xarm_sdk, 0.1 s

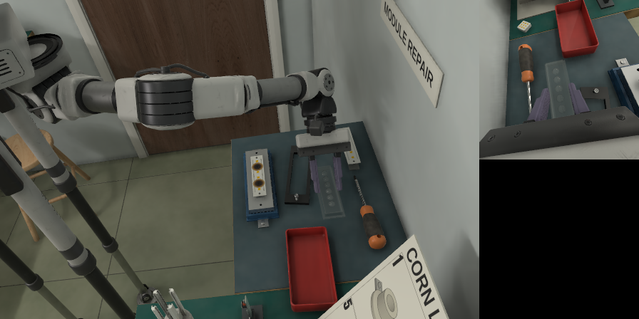R 695 -366 45, -27 -59 -76, -92 40 2, 37. Camera 358 -880 759, 20 69 -70, 89 -43 -16
arm.set_servo_cartesian([695.0, -366.1, 45.4, 178.8, -40.1, -112.7])
arm.set_gripper_position(283)

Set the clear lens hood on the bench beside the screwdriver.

arm.set_servo_cartesian([699.9, -370.0, 30.4, 179.3, -40.2, -112.7])
arm.set_gripper_position(261)
